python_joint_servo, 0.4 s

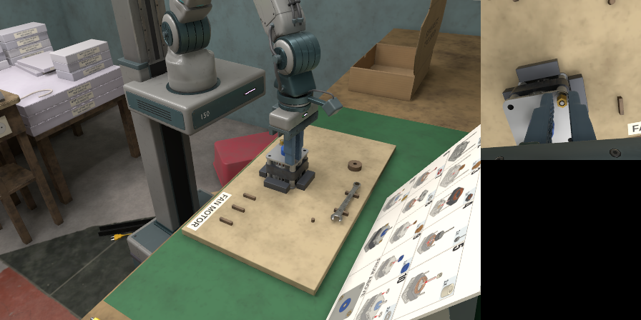R joints 16 32 0 111 1 37 162, 515 -135 101, 0 0 -100, 2 -100 0, 15. Torso joints 527. Camera 890 -704 545, -57 61 -55, 75 65 -5
arm.servo_j([0.282, 0.558, -0.008, 1.936, 0.012, 0.650, 2.827])
arm.gripper.move(0.015)
torso.move(0.527)

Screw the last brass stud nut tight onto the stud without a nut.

arm.servo_j([0.255, 0.450, -0.043, 1.937, 0.031, 0.757, 2.645])
